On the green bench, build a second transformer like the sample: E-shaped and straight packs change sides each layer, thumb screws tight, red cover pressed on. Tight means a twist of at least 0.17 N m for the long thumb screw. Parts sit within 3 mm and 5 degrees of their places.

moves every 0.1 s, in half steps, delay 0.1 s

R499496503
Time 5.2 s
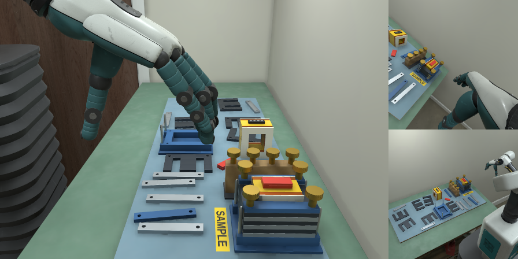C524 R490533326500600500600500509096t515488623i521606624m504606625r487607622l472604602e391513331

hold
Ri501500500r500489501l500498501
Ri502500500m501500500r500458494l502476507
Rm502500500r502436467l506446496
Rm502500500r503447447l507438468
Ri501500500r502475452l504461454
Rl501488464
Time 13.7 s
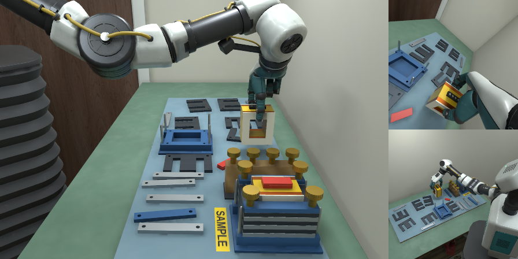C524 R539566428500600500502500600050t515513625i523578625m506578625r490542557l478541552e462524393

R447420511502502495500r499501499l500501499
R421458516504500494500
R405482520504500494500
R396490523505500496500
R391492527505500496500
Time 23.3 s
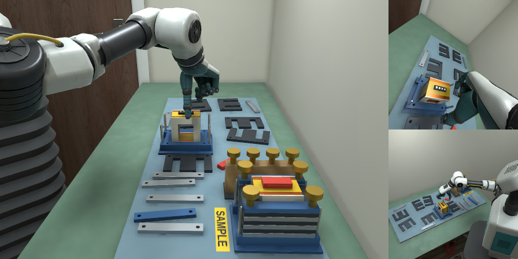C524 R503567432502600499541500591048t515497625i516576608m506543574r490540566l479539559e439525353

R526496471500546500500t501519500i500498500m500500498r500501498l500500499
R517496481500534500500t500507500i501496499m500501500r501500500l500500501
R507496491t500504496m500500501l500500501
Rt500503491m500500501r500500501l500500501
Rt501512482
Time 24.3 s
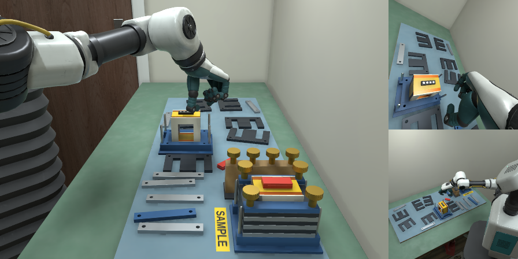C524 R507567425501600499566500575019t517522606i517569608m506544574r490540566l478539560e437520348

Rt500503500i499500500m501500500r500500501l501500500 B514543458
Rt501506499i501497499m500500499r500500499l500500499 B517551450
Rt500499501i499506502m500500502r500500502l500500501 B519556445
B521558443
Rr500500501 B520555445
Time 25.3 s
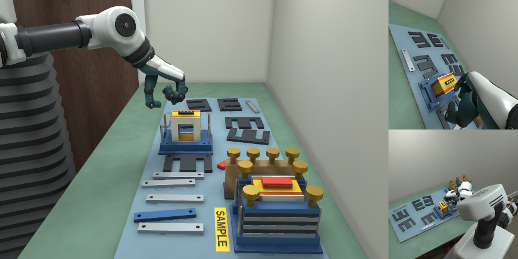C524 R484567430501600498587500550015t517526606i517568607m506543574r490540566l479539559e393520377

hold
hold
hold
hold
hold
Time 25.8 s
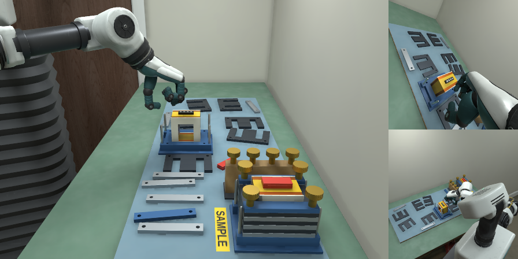C524 R484567429501600499587500550015t517526606i517568607m506543574r490540566l479539559e393520378

hold
hold
hold
hold
R501498502500502500500
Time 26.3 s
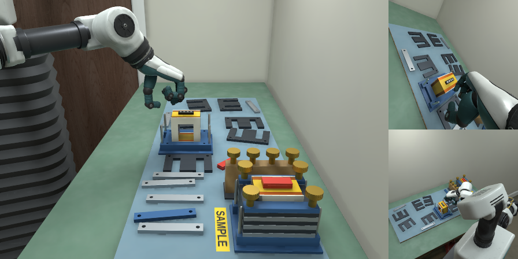C524 R484567429501600499587500550015t517526606i517568607m506543574r490540566l479539559e393520378

R504502492500514500500
R509508478500528500500
R513516465500544500500
R517522458500554500500
R519524453500562500500
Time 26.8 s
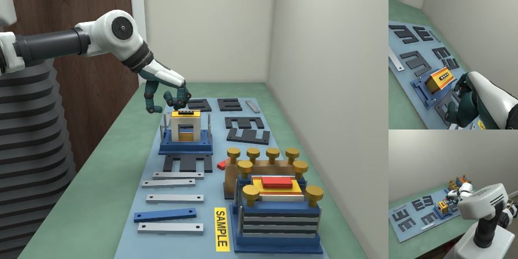C524 R486569424500600499595500530015t517526606i517568607m506543574r490540566l479539559e391523379

R520524450498564501500
R520524448498566501500
R520524448498566501500
R520524448499566498500
R520524448499566498500
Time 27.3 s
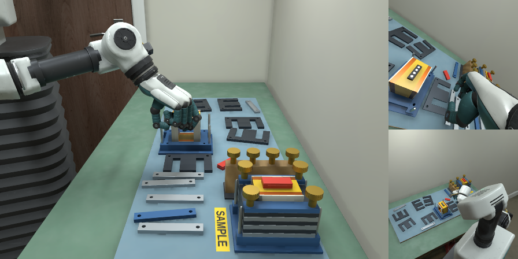C524 R491576411499600499597501476015t517526606i517568607m506543574r490540566l479539559e391537390

R520524448498566501500
R521524446498566501500
R521526448498566501500
R520524448497566499500
R520524448497566499500
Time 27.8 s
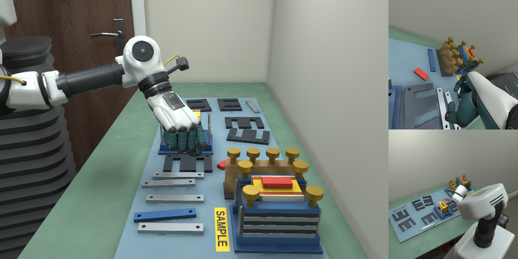C524 R496583397499600500569501428015t517526606i517568607m506543574r490540566l479539559e398546404

R520522448499566498500
R520524448500566500500
R520522448498564501500
R518520451498560501500
R515518460497552499500
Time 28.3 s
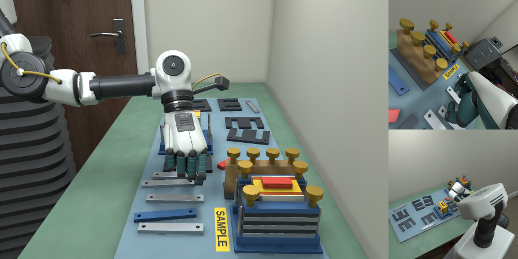C524 R501590384499600500521501402015t517526606i517568607m506543574r490540566l479539559e413544417

R509518471499536498500
R503518484499522498500
hold
R497502499
R498496501
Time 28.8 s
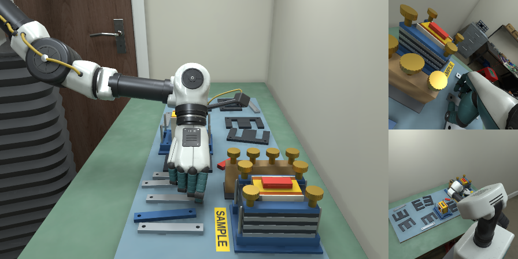C524 R503594379500600500498500400015t517526606i517568607m506543574r490540566l479539559e425537423

hold
hold
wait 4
R494494500
hold
hold
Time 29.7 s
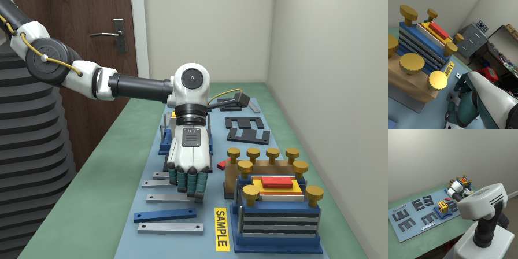C524 R503594379500600500498500400015t517526606i517568607m506543574r490540566l479539559e425537423

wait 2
R496506501
R494516500
R494516500
R494506502
R496500501
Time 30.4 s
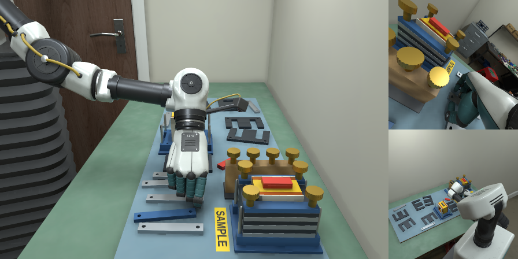C524 R503597378500600500498500400015t517526606i517568607m506543574r490540566l479539559e424538424

R496500501t501505500i501495500
hold
hold
Ri500495500
Rt500501500
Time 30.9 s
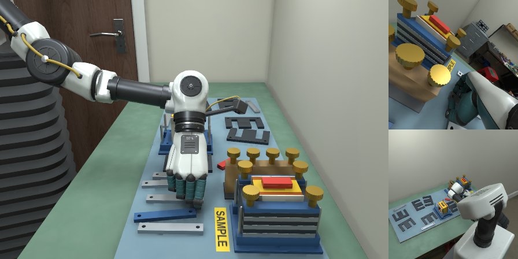C524 R502598379500600500498500400008t518530606i518564607m506543574r490540566l479539559e424538424

Rt500501500i500495500
Rt500499500i500499500
R496498501t500506497i501493496m500500498r500500498l500500499
R496500501t502514493i503487492m500500497r500500497l500500497
Rt501512495i502489494m500500497l501500497
Rt501512494i502488493m500500497r500500497
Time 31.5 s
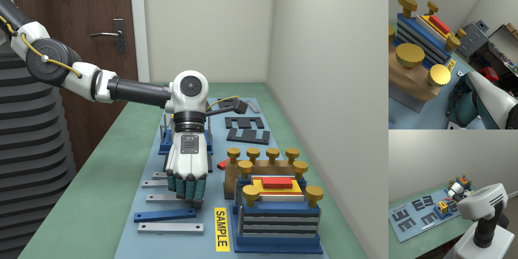C524 R502598379500600500498500400006t518531606i519561608m506544572r490540564l478539558e424538424

R498500501t501514493i502486492m500500497r500500497l501501498
R496502501i503485491m500500497l501501498
Rt501515492m500500497r500500497l500500498
Ri501484490m500500497r500500497l500500498
R499500503t501516492m500500497l500500498
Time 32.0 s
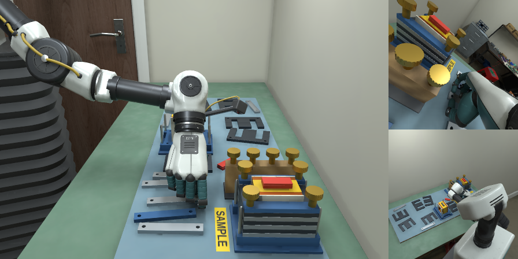C524 R502598378500600500498500400005t519532606i523561608m506544568r490540560l479540554e425538424

Rt501516491i499483489m500500497r500501498l500501498
Rm500501498
R494500502t503517490i502482488m500501498r500501499l500501499
hold
Rt503518490i504481487r499501499l500501499
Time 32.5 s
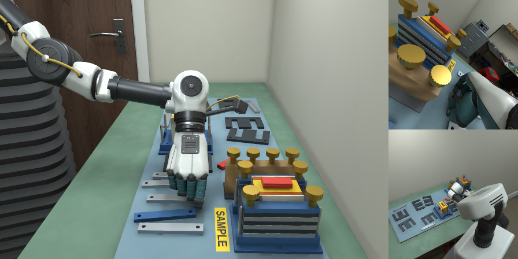C524 R503598379500600500498500400006t517532606i518561608m506545564r490541558l479541552e425538424

hold
R496486501
R496468501m500501499r500501499
R496440501t502517490i504483489
R496416501501500502500t501512493i503487492r500501498l500501499
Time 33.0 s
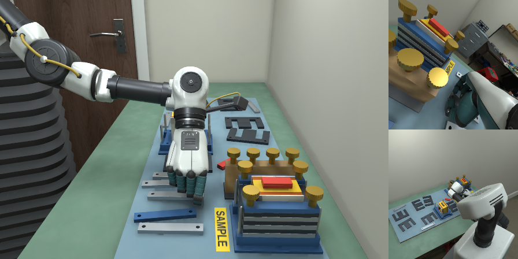C524 R503595379500600500498500400006t519532607i518561608m506545563r490542557l478542551e424538423

R498400507501498504500t500508495i502491495m500500499
R502394516504498505500t499511494i502489493r500501499
R504400524504496505500t500513493i502487492
R504414524504496505500t501515492i503485491l500499500
R502436518504498505500t501517490i503484490m500500501
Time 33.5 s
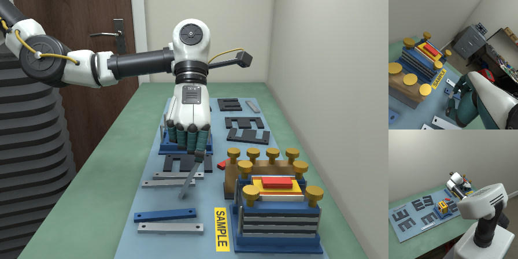C524 R503572382497600502500502400006t518532607i519560608m506545562r490543555l478543550e424536419

R500464511t502518489i503482489
hold
Rt502521488i504480488
hold
B500501500
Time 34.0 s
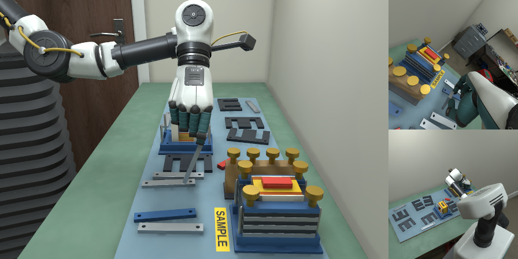C524 R504567384496600504500504400006t519532607i518560608m506545563r490543555l478542550e427533419

B503508500
B508520499
B514534499
B518545499
B521551499
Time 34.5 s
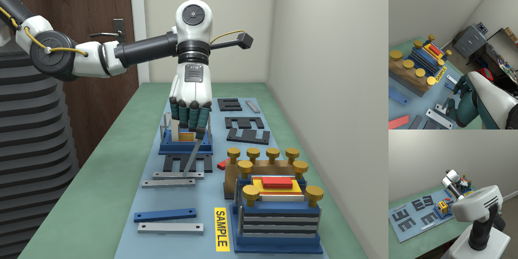C524 R504567394496600504500504400005t518532607i518559608m506545563r490543555l478542550e427534428

B521552499
B519548498
B515539499
B511527499
B505512500
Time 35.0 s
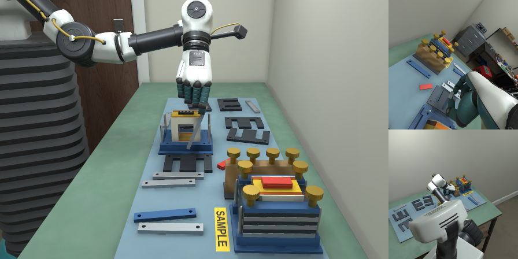C524 R505566421496600504499503400005t518532607i518559608m506545563r490543555l478542550e428533455

hold
hold
Rt501521486
hold
hold
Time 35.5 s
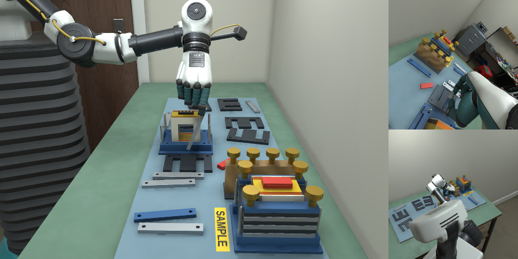C524 R505567421496600504499504400005t518532607i518560608m506545563r490543555l478542550e428533458

hold
hold
hold
R502508510503498503500
R506518523506494504500
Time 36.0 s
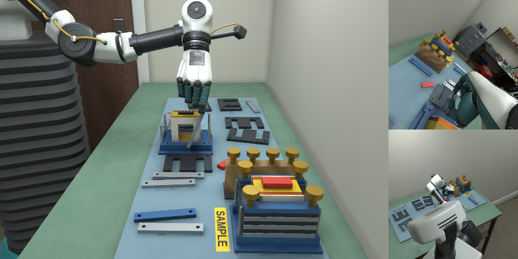C524 R505567422495600504499504400005t518532607i518560609m506545563r490543555l478542550e428533458

R508524527506494504500
R505518519503496503500
R500510511
hold
hold
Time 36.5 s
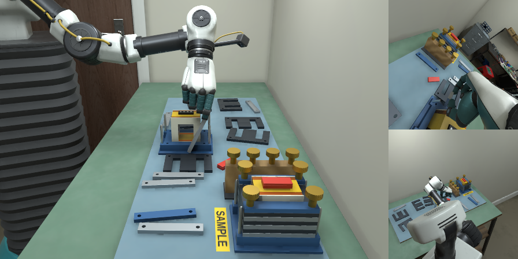C524 R507572426492599507502507400005t518532608i518559608m506545563r490543555l478542550e430533462

hold
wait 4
R498502507503500501500t502522484i504481488
R498510511
R497516516
R497520514
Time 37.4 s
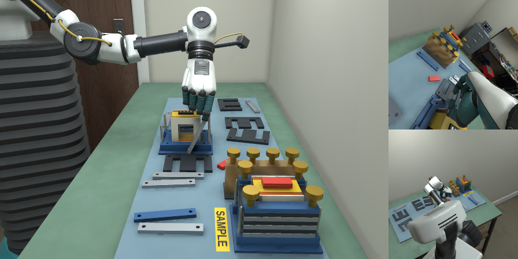C524 R507573427492599508503508400005t517532608i518559607m506545563r490543555l478542550e430534463

R495528510
R496534508500502500500t503522483i503482490
R496540508500504500500
R498538507i503483492
R499546509500506500500t503522485i503482490
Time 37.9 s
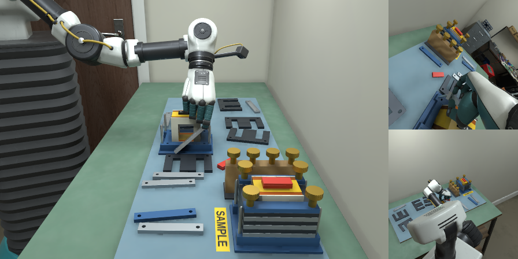C524 R506579429492599507501507400005t517532609i519559606m506545563r490543555l478542550e430534465

R501550508501508502500
R503548503499508503500t502523483i502485495
R502526499499508503500t502524482i500492503
R499510504t504526481i500496506
hold
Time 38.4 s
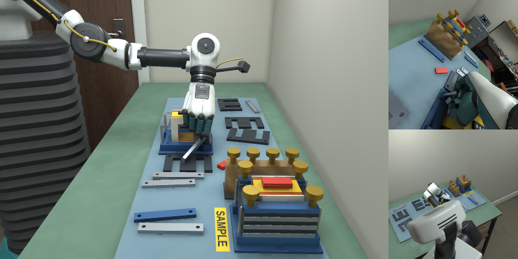C524 R506588430491599508495508400000t516532610i522543594m506545563r490544555l478542550e432533469

Rt504521488i499501509r500500501l501500501
Rt502510495i497509513m500499504r500498504l501499503
R499498504t502510494m500498507r500497506l501498506
R499500504499502498500m500498508r500497507l501498506
R498502505497504499500
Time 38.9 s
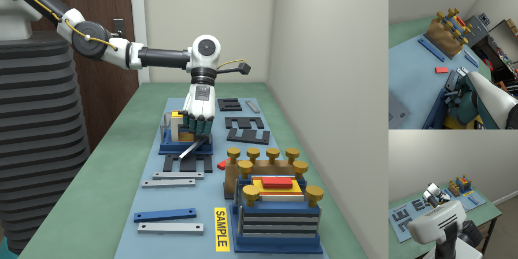C524 R507589430491599508494508400000t515533613i522542597m506544566r490542559l478541553e433533469

R498506505497506499500m500500504r500499504l501499503
R498510505497506499500
R498496501502498499500
hold
hold
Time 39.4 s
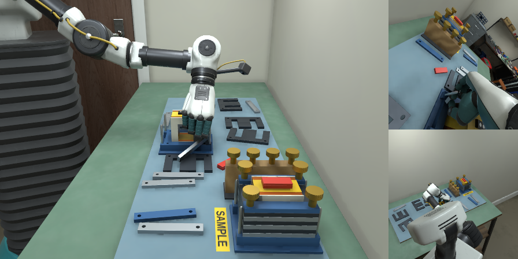C524 R507589430492599508492507401000t514533613i522542598m507543573r490541563l479539558e433532470

Rt503511493m500500501r500500503l500500501
hold
hold
hold
hold
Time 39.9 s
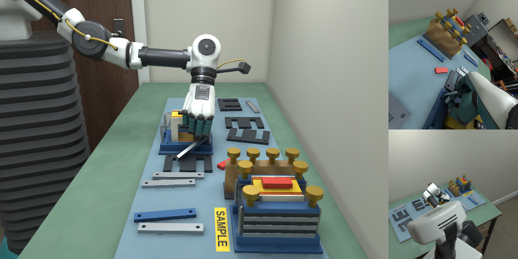C524 R507589430492599508493507401000t514532613i522543599m507543574r490541564l479539559e433533469

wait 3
Rt503510493i498509509r500500502
R498498501t503505494i497514510
Rt503498494i497518509
R498498501t502495494i496522509
R498494501t503496495i496522508
R497490503t501496498i497515503m500500501r500499502
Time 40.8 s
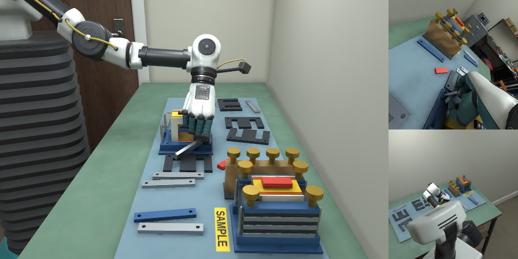C524 R507589430492599508493507401007t516529608i519560606m507543574r490541565l479539559e433533469

R496480501498500501500t501498499i498511502
R496470501i499502500r500499501
R496462501t500500499i500497499
R496464501i501495499
R496474501
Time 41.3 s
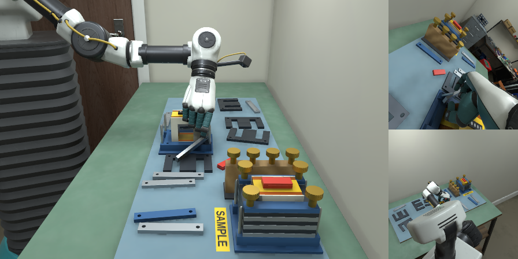C524 R507584430492599507493507400015t517526606i517570608m507543575r490540567l479539559e432533469

Rr500500499
Ri500499500
hold
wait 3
R498474501t500502500i500498500m500500499
R498452501502498499500t501506498i501494498m500500498r500501498l500501499
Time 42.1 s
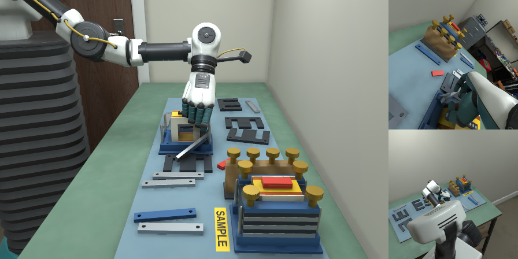C524 R507582430492599507493507400013t517527606i517567607m507543575r490540566l479539559e432533468

R495448498506488494500t500503499i500497499m500500499r500501500l500501500
R491462493511476490500t501507498i501494498m500500498r500500498l500501498
R486472484516462486500t500498501i500502501m500500501r500500501l500500501
R482476475522452484500
R478484470527444482500i499504502
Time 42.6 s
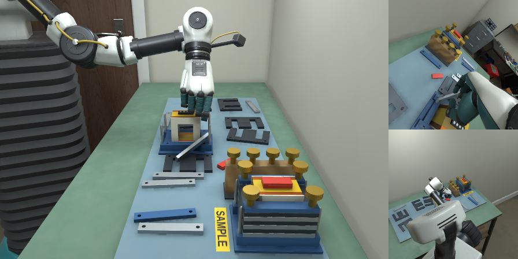C524 R506573429496599513508513401005t518533605i518562606m507543572r490540565l479540558e426536459

R475492466531440485500t500498501
R476504470534438488500
R480514475535440491500
R489520481532448495500
R495524487529456498500
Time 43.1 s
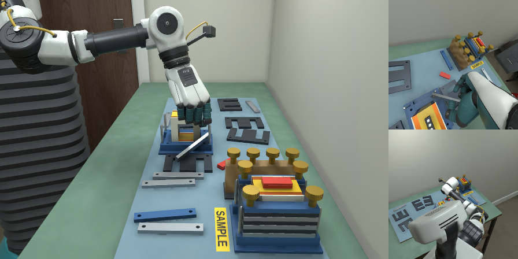C524 R501573422495593536555532423010t518529606i517565608m507543574r490541566l478539560e407527428

R497534492519470500500
R499546498510484498500
R498552501504494499500
R498546501502498499500
R496528501
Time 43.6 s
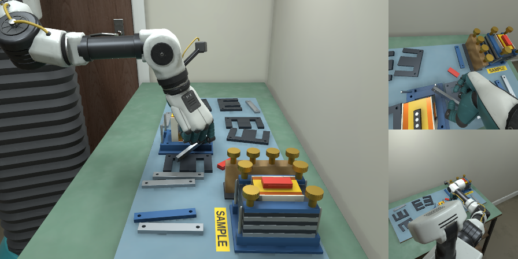C524 R500583421486587547571542444010t518529606i517565608m507543574r490541566l478539560e408526428

hold
hold
hold
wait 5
R501496502
hold
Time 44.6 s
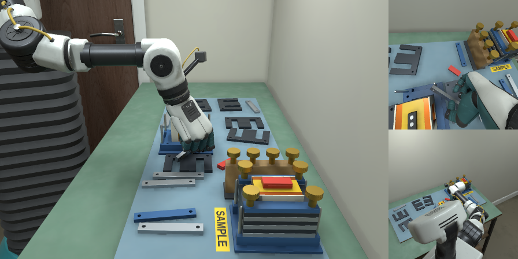C524 R500587421486587547571542444010t518529606i517565608m507543574r490541566l478539560e409528430

R499496503
hold
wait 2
R495506508496500501500
R492516513492498501500
R492522518
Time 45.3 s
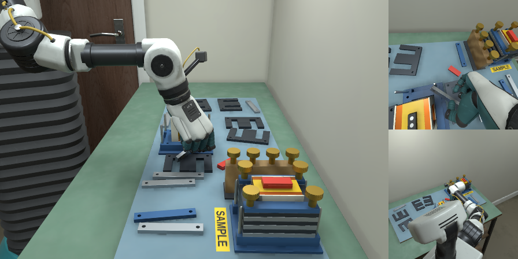C524 R500587421486587547571542444010t518529606i517565608m507543574r490541566l478539560e409528431

R495518515
R496508508
hold
hold
Rt500505500i501495500
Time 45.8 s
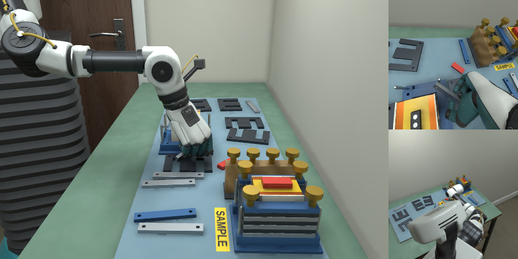C524 R499592423485589544572540443010t518529606i517565608m507543574r490541566l478539560e408531432

hold
Ri501495500
Ri500495500
Rt500501500i500495500
Rt500501500i501495500
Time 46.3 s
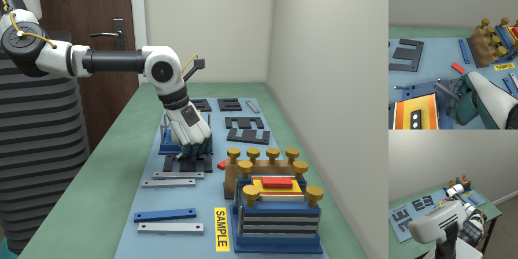C524 R499592423485589544572540443002t518534606i518558608m507543574r490541566l478539560e408531432

Rt500503500i501495500
Ri501495500
Rt500501499i500498498
Rt501506496i501494495m500500498r500500498l501500498
Rt501510493i502490492m500500497r500500497
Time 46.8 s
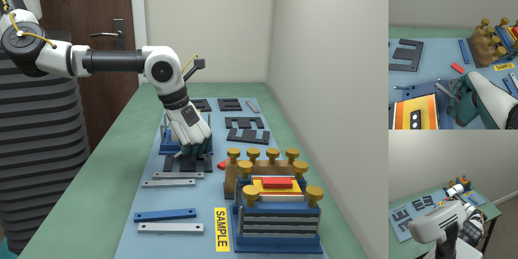C524 R499592423485589544572540443000t517534607i519555609m507543574r490541566l478539560e408531432

Rt501512494i502489493m500500497l501500497
Ri502488493m500500497r500500497
Rm500500497r500500497l500500498
Rm500500497l500500498
R499498503m500500497r500500497l500500498
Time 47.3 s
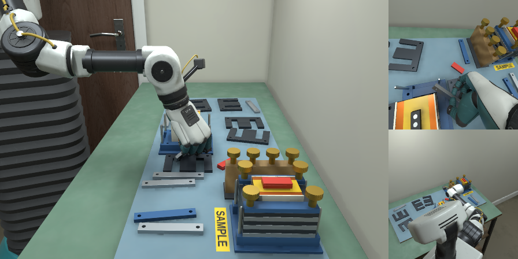C524 R499591423485589544572540443000t518536606i520554608m507543569r490540561l479539556e408531432

hold
Rt501512494m500500497r500501497l500501498
hold
hold
R497494503m500501498r499501498l500501498
R497490503
